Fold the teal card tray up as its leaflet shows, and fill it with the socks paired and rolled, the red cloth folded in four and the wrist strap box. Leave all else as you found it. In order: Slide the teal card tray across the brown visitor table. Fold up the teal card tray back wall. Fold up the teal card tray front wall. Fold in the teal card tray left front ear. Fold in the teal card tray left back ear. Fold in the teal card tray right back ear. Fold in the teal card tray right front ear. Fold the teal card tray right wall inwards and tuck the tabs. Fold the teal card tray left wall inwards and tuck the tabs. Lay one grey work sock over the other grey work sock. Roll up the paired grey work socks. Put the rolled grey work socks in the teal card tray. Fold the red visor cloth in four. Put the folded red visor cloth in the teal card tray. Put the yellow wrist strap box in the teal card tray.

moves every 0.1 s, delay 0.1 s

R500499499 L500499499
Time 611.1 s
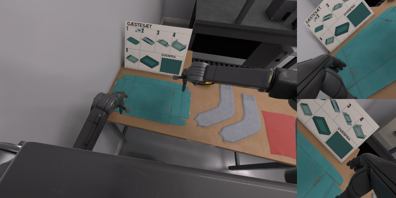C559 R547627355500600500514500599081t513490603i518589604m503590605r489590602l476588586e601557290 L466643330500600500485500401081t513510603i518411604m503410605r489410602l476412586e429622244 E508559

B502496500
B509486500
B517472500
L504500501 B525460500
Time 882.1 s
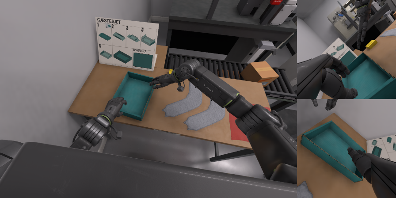C559 R522636349507600497409508542024t546587562i522620581m504627589r485622581l467601575e584591284 L469631318513590541472543414034t513484605i518438605m503437606r489437602l477436592e408609220 E508559

B530442501
Rm500503496 B528446500
B525452500
B520461500
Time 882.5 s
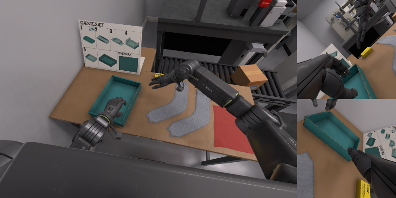C559 R521636349507600497409508541023t546587562i522620581m504625591r485622581l467601575e583591284 L468631318513591540472542414034t513484605i518438605m503437606r489437602l477436592e407609219 E508559

B514472500
Rm500499500 B507486500
Rm500503497
hold
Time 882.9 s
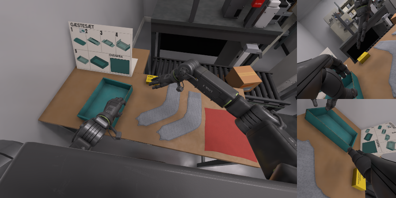C559 R520636349507600497409507542023t546587562i522620581m504626590r485622581l467601575e584591284 L468631317513591540472542414034t513484605i518438605m503437606r489437602l477436592e408609220 E508559

hold
Rm500500499
Rm500500499
hold
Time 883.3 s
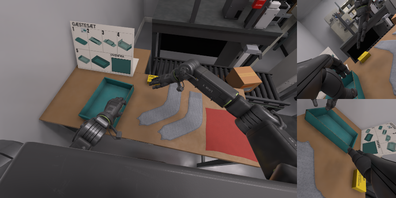C559 R522636349508600497409508542024t546587562i522620581m504627588r485622581l467601575e587591285 L469631318513590541472543414034t513484605i518438605m503437606r489437602l477436592e411609221 E508559

Rm500499500
Rm500503496
hold
hold
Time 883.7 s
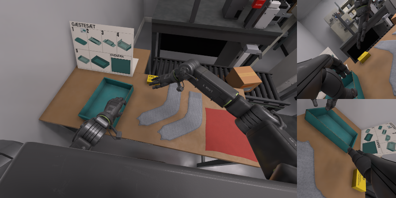C559 R522636349507600497409508542023t546587562i522620581m504625591r485622581l467601575e587591285 L469631318513590541472543414034t513484605i518438605m503437606r489437602l477436592e411609221 E508559

Rm500503496l500502497
Rt504498501i500499502m500502497
Rt517482511i498491510m500499501r500497503
Rt517457527i497480518m499487510r502489510l501500500
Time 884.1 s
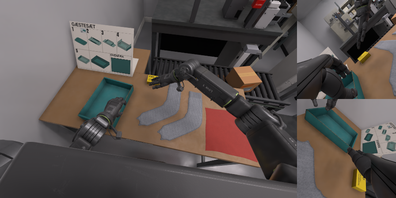C559 R521636349507600497409508542024t547587563i522620581m504626590r485622581l467601574e586591285 L469631318513590541472543414034t513484605i518438605m503437606r489437602l477436592e411609221 E508559

Rt497434538i496473520m499474514r503484514l504495506
Rt460422533i497480513m500468512r503479515l508489510
Rt454441518i498486507r503478512l507491508
Rt462464503r502485507l505495504
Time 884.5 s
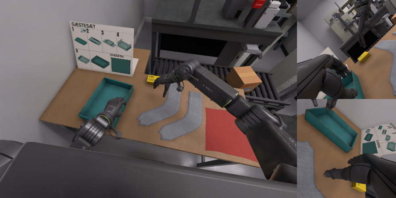C559 R521636349507600497409508542068t542514605i518594602m503596606r488603597l473594581e586591285 L469631318513590541472543414034t513484605i518438605m503437606r489437602l477436592e411609221 E508559

Rt482484497r501491503l502496503
Rt491493498
R498499499500500501500t496497499
R492496499502498506500
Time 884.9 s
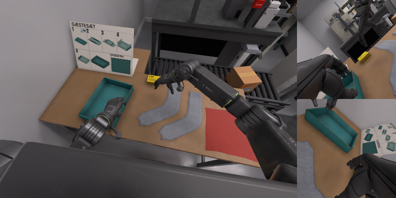C559 R521636349507600497409508542081t514490603i518590604m504590606r490591602l475589585e586591285 L469631318513590541472543414034t513484605i518438605m503437606r489437602l477436592e411609221 E508559

R480490500505495514500
R467480502510492524500
R456467505515492535500e495515490
R452452512522495545500e493519486
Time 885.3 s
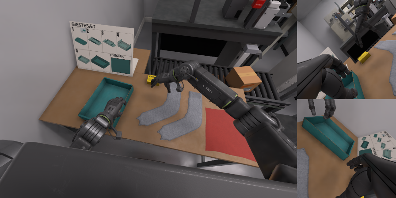C559 R515633350493600503407492537081t513489603i518589604m504590606r490590602l476588586e586593284 L469631318513590541472543414034t513484605i518438605m503437606r489437602l477436592e411609221 E508559

R457436522529503552500e492523482
R476423535534516556500e490528477
R506420548535532555500e488531472
R545430559530550550500e487533467
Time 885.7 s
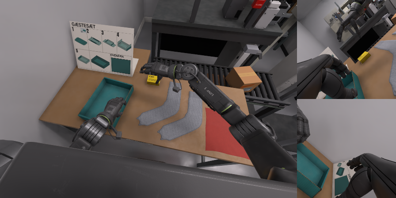C559 R501617356451583525421445528081t512489603i518589604m504590606r490590602l476588586e584599280 L469631318513590541472543414034t513484605i518438605m503437606r489437602l477436592e411609221 E508559

R585456563519565540500e485534463
R619497556502575529500e483534459
R638541538483577517500e482533457
R639577514465571506500e483528460
